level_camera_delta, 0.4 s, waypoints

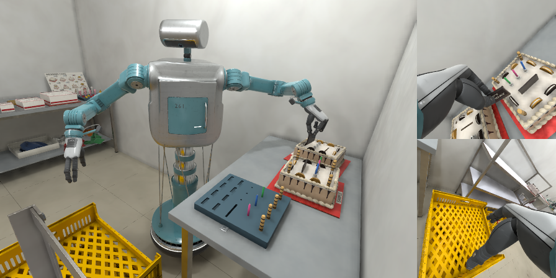R -508 471 726, 0 100 0, 19 0 -98, 96, tips 15 -12 123, 21 106 124, 4 106 125. L 499 315 876, -1 100 0, -77 0 64, 0, tips 15 -35 125, 17 -50 125, 6 -45 63. Base. Camera 506, 2 38 92, 100 -5 0

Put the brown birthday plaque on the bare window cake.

R500500500 L616520590500502500501t504485495i501507497m500500500 B500500500
